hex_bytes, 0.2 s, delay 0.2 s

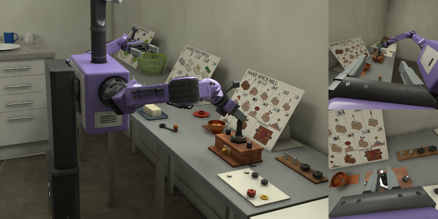R 336 610 1731, 70 63 33, 43 0 -90, 23. L -66 440 2166, 63 7 -77, -78 7 -63, 94. Base. Camera 784, 1 32 95, 100 -3 0

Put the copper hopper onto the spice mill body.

8507F97C0800800800A2D800800800800800800000800800800
